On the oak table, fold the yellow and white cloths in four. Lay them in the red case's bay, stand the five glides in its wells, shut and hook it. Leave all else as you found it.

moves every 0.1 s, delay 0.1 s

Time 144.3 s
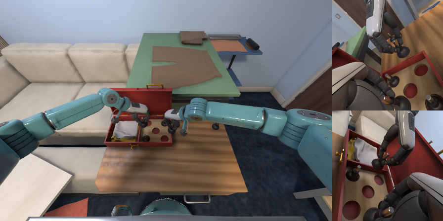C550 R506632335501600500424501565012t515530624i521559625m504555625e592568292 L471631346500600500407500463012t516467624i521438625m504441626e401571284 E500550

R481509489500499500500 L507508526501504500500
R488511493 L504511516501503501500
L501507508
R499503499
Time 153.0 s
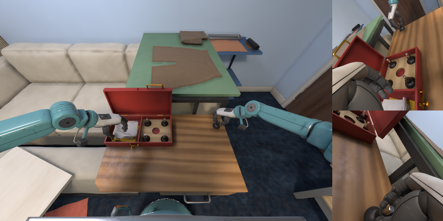C550 R578647353500600500429500571012t515532624i522561625m504558625e614566276 L447621321500600500423500436040t515481624i522426625m504426626e375559259 E500550

R475461498e508475503
R459473496500499500500t501510497i499493498
R449486495t501511497m500497499
R446495494499498500500t501512497i499492498
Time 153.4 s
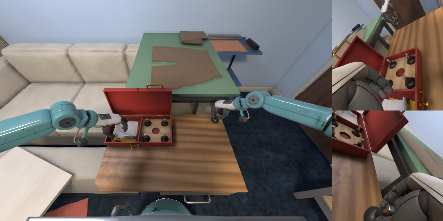C550 R568632352500600501429500570012t515532624i522561625m504558625e617557277 L447621321500600500423500436040t515481624i522426625m504426626e375559260 E500550

R444499495t501511497
R444499495500498500500i499491497
R444499495m501497499e476504519
R444500494500499501500e474505519
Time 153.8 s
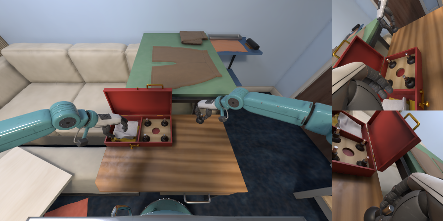C550 R546630350501600500427501569012t515533624i521561626m504558625e610558285 L447621321500600500423500436040t515481624i522426625m504426626e375559259 E500550

R445500495500499501500
R445501494500498500500
R445502494
R444503495500499500500
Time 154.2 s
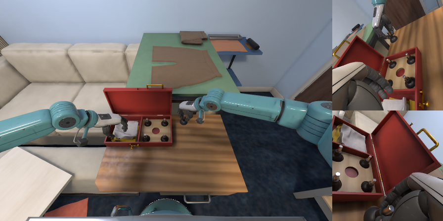C550 R523630347501600500426500567012t515533624i521561625m504558625e597561292 L447621321500600500423500436040t515481624i522426625m504426626e375559259 E500550

R445502495500498501500e459508514
R446502495e459506512
R452503495501499500500e461506508
R459506495501499500500e464507505
